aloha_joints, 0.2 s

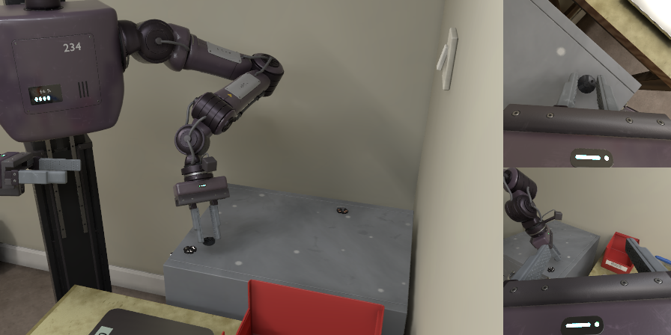R joints -11 37 5 137 -51 9 -146, 395 -45 1056, 37 93 -7, 90 -34 26, 110. L joints 13 71 -36 136 -56 -48 -65, 403 217 846, 52 -7 -85, -13 -99 0, 27. Torso joints 697. Camera 1295 -149 1464, -80 42 -43, 47 89 0
[0.231, 1.231, -0.625, 2.369, -0.978, -0.832, -1.130, 0.24, -0.187, 0.654, 0.082, 2.395, -0.882, 0.151, -2.548, 1.00, 0.697]

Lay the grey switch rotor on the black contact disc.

[0.228, 1.222, -0.632, 2.379, -0.983, -0.850, -1.122, 0.20, -0.188, 0.654, 0.083, 2.396, -0.882, 0.151, -2.547, 1.00, 0.697]
